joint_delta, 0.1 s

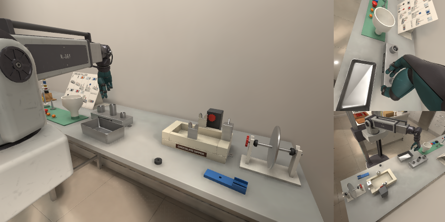R joints -21 94 102 5 -79 -31, 609 232 210, -19 -32 -93, 60 71 -37, 33, tips 15 23 122, 24 71 123, 6 71 123, -9 32 78, -19 32 71. Torso joints 679. Base. Camera -76 -400 416, 89 34 -31, 36 -93 3

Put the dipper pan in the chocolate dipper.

R456467506489500452498t500501499i500499500m500499500r500499500l501500500 B500500500
